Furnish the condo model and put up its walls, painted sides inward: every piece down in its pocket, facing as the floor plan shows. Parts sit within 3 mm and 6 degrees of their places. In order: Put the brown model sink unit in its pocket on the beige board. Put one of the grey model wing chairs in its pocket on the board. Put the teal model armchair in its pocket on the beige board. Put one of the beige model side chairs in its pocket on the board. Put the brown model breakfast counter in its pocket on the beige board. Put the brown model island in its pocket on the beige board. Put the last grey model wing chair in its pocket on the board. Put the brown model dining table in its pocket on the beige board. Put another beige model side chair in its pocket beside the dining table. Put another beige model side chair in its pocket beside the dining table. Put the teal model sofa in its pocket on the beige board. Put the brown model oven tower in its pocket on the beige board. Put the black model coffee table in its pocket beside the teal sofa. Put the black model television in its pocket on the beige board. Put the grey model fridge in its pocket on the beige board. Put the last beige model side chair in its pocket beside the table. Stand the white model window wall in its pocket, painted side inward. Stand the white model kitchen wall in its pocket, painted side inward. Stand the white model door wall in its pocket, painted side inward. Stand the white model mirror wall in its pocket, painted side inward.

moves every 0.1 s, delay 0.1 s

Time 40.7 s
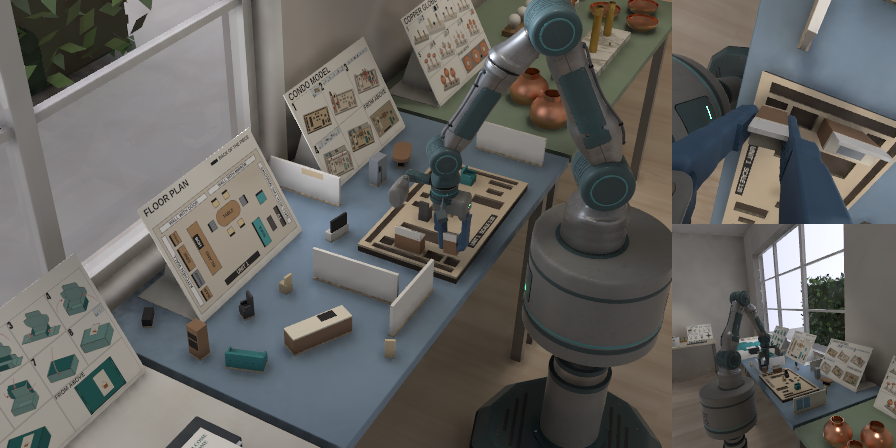C536 R565852713507600503413505549033e611707712

R502499500
hold
hold
R500503500
R501507500
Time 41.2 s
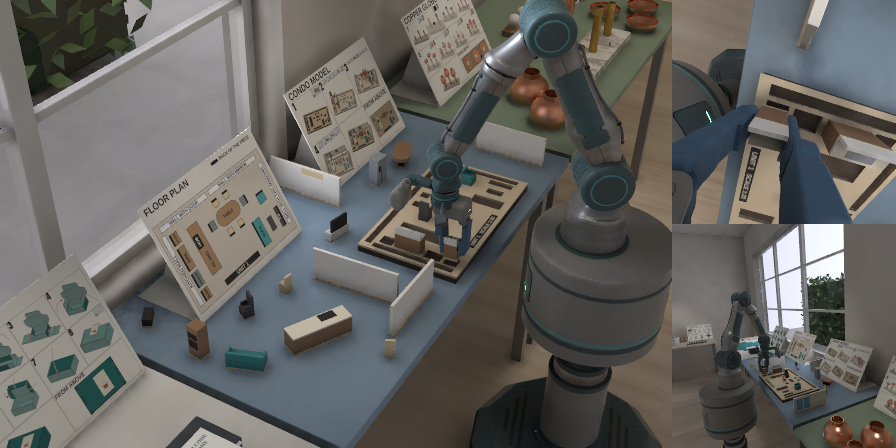C536 R565853713508600502414505551033e610708712

R501507500500500501500
R501504500
R501502500
R500501500
R498500499
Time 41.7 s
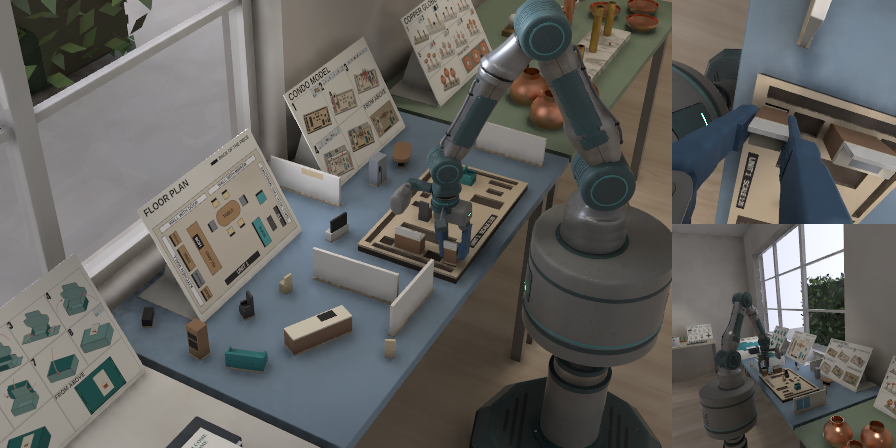C536 R565857713507600502414505551033e607709711

R496500499
R498500499499500502500
R500501500498500505500
R501502500498500506500
R502502500498500505500
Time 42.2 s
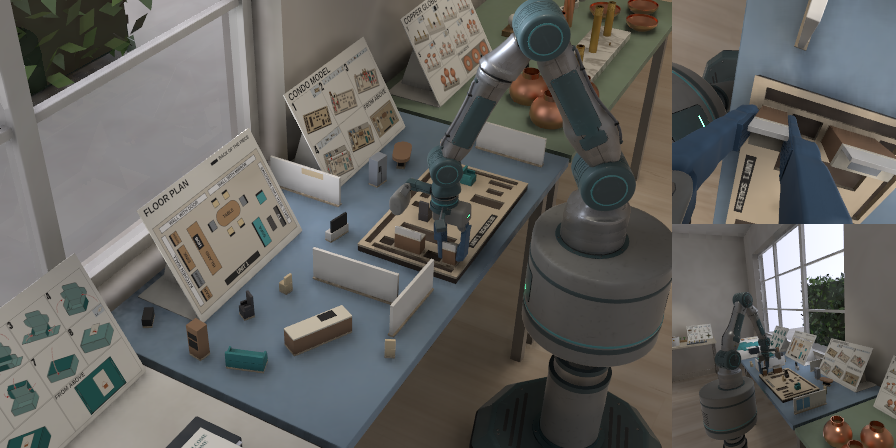C536 R564857713504600501414503551033e607709712

R502501500499500503500
hold
hold
R501499500500500500510
R501499500500500501508
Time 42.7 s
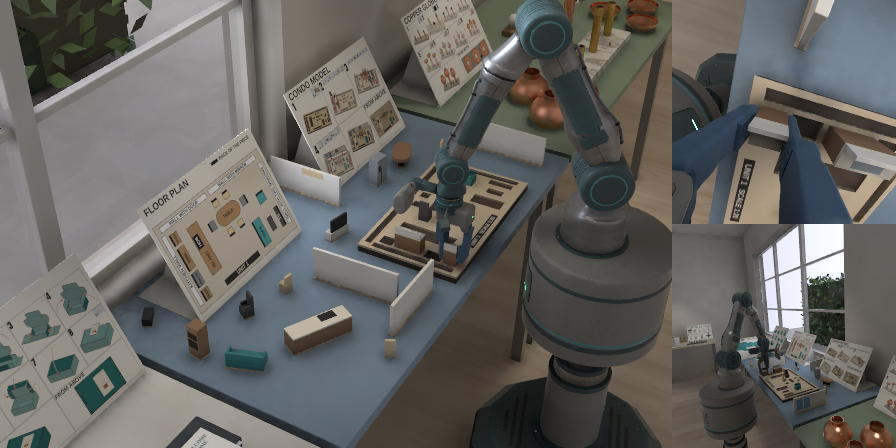C536 R565858713500600500414500551033e608709712

hold
hold
hold
R500497501
R500493501
R500483501
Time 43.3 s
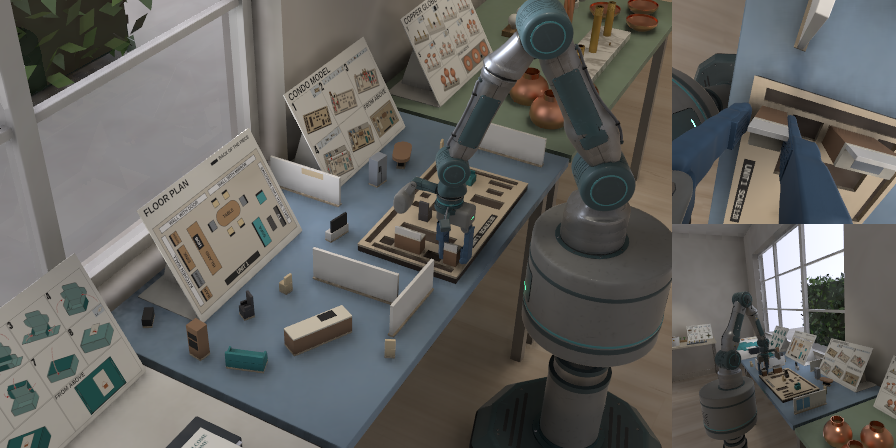C536 R565858713499600500414499551041e608709712

R500472500
R499458498500501500500
R496447494500502499500
R492441488500503499500
R489441483500503500514
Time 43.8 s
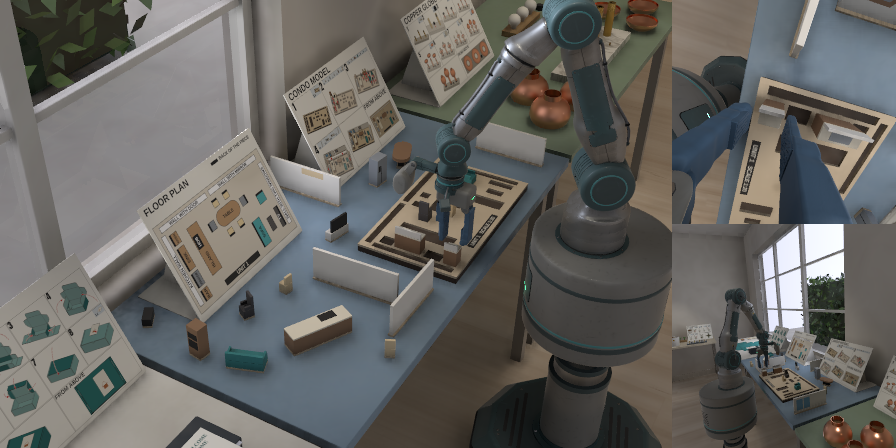C536 R564841712499600500415499552041e624703712

R484444475500503500500
R479449469500503499500
R474458461500504499500
R470467456500505500500
R468478451500505500500
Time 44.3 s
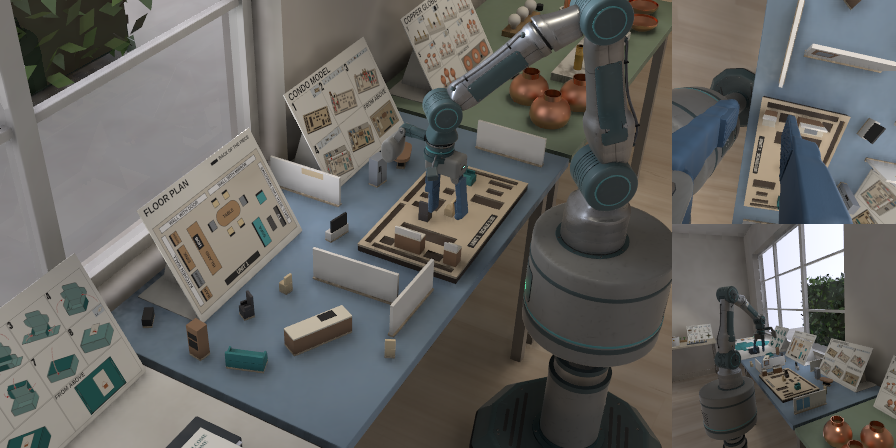C536 R554813698499600500418499558055e635700709

R467489448499504500500
R466504448499504500500
R467516450499504500500
R471530455499504500500
R476540461499504500500
